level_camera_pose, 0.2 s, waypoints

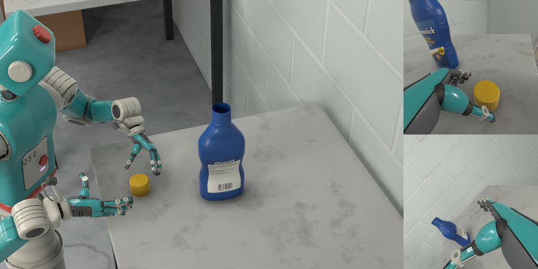R -205 902 973, 47 -7 88, 87 20 -45, 63, tips 10 -25 69, 14 87 70, 2 88 71, -8 88 68, -20 82 55. L -176 1118 1259, -22 71 -67, -94 3 34, 63, tips 10 8 81, 14 -69 82, 3 -70 83, -8 -70 80, -19 -69 68. Camera 1930, -1 63 78, 100 2 0
R449726493547493588587520455063t500500500i500500500m500500500r500500500l500500500 L456780565478571433406503534063t500500500i500500500m500500500r500500500l500500500

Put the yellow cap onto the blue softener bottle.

L454786560
